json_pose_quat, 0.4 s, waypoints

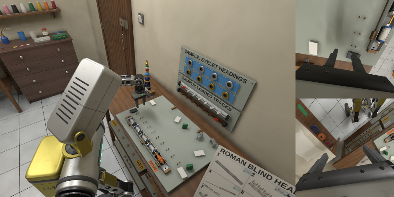R 270 -299 315, 0 0 -100, 0 100 0, 110. L 294 499 90, 0 0 -100, -91 -42 0, 43. Base. Camera 259 -367 862, 8 77 -64, 99 -11 -1
{"right": {"position": [0.270, -0.299, 0.315], "rotation": [0.000, 0.000, 1.000, 0.000], "gripper": 0.110}, "left": {"position": [0.294, 0.499, 0.090], "rotation": [0.002, 0.842, -0.539, 0.002], "gripper": 0.043}, "base": [0.000, 0.000, 0.000]}

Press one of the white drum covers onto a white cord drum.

{"right": {"position": [0.270, -0.300, 0.315]}, "left": {"position": [0.389, 0.582, 0.081], "rotation": [-0.003, 0.837, -0.547, 0.003]}}
